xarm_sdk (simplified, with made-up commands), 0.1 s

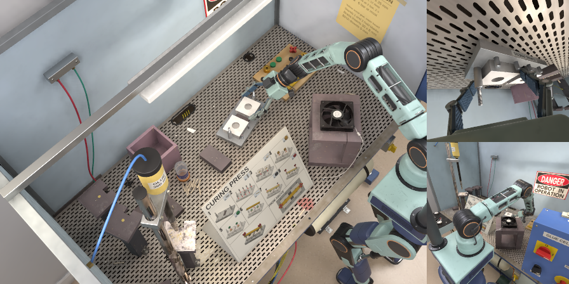R 722 88 50, 41 63 -66, -84 55 1, 111. Base. Camera -115 907 1746, 42 -30 -86, -70 -71 -9
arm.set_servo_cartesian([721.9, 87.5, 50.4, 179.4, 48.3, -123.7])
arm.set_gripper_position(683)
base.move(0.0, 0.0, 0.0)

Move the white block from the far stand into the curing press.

arm.set_servo_cartesian([722.0, 87.4, 49.1, 179.4, 48.3, -123.8])
arm.set_gripper_position(624)
base.move(-0.1, 0.0, 0.0)
